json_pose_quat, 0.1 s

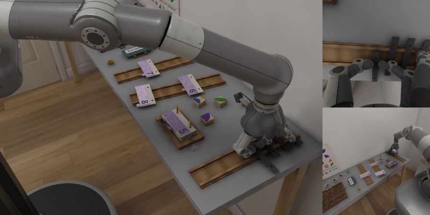R 726 -365 21, 4 5 -100, 99 15 4, 10, tips 0 -19 158, 30 112 167, 0 15 160, -30 111 168. Camera 297 -844 723, 23 72 -66, 93 -36 -7
{"arm": {"position": [0.726, -0.365, 0.021], "rotation": [0.004, -0.653, -0.757, -0.033], "gripper": 0.010, "thumb": [0.000, -0.019, 0.158], "index": [0.030, 0.112, 0.167], "middle": [0.000, 0.015, 0.160], "ring": [-0.030, 0.111, 0.168]}}

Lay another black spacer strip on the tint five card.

{"arm": {"position": [0.726, -0.365, 0.032], "gripper": 0.000, "thumb": [0.000, -0.016, 0.156], "index": [0.030, 0.104, 0.172], "middle": [0.000, 0.009, 0.157], "ring": [-0.030, 0.109, 0.170]}}
